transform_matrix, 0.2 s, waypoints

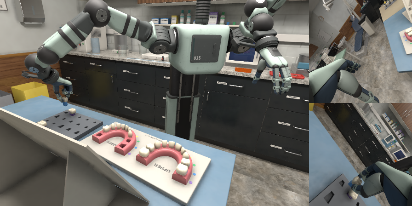R 119 -652 89, -1 0 -100, -82 57 1, 7, tips 13 25 104, 14 54 104, 6 36 57, -8 34 51. L 471 45 230, 0 0 -100, -100 0 0, 81, tips 13 10 103, 18 -89 104, 3 -89 105, -11 -90 102. Base. Camera 933 -408 395, -90 19 -39, 20 98 2
right matrix: -0.570 -0.821 -0.006 0.119 -0.821 0.570 0.001 -0.652 0.003 0.006 -1.000 0.089; gripper: 0.007; thumb: 0.013 0.025 0.104; index: 0.014 0.054 0.104; middle: 0.006 0.036 0.057; ring: -0.008 0.034 0.051
left matrix: 0.000 -1.000 -0.002 0.471 -1.000 0.000 0.002 0.045 -0.002 0.002 -1.000 0.230; gripper: 0.081; thumb: 0.013 0.010 0.103; index: 0.018 -0.089 0.104; middle: 0.003 -0.089 0.105; ring: -0.011 -0.090 0.102
base: 0.000 0.000 0.000

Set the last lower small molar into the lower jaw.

right matrix: -0.427 -0.904 -0.008 0.145 -0.904 0.427 0.001 -0.628 0.002 0.007 -1.000 0.111; gripper: 0.000; thumb: 0.014 0.037 0.100; index: 0.015 0.043 0.101; middle: 0.005 0.036 0.055; ring: -0.008 0.034 0.049
left matrix: 0.000 -1.000 -0.003 0.472 -1.000 0.000 0.001 0.046 -0.001 0.003 -1.000 0.230
